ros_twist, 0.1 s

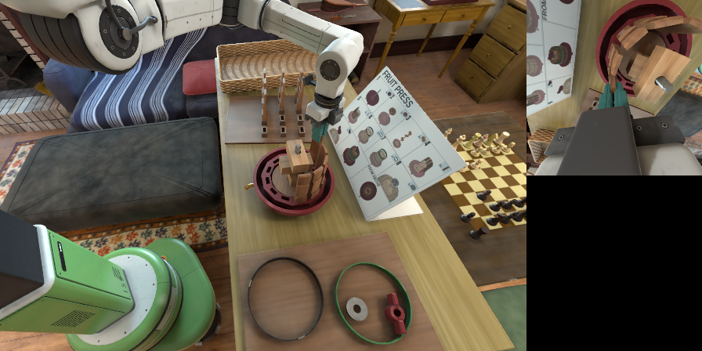R 741 -128 197, 0 1 -100, -100 -7 0, 8. Base. Camera 330 -452 705, 32 48 -82, 82 -57 -1

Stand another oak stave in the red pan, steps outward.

twist: {linear: {x: -0.001, y: 0.000, z: -0.050}, angular: {x: 0.00, y: 0.00, z: 0.00}}
gripper: {position: 0.000}
cmd_vel: {linear: {x: 0.000, y: 0.000}, angular: {z: 0.00}}
